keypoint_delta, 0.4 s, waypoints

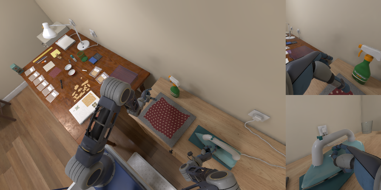R 211 1019 136, 19 45 87, 98 -9 -17, 0, tips 27 66 79, 30 98 96, 5 33 53, -8 32 50. L -105 900 482, 74 61 28, 35 0 -94, 58, tips 12 9 104, 13 -88 104, 5 -36 62, -8 -33 55. Camera 1091, -17 87 47, 98 20 0

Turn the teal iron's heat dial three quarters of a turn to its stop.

R505503506495502499495503499t500500500i487492505m500500500r500499500 L500500500502500496498500504t500500500i500500500m500500500r500500500
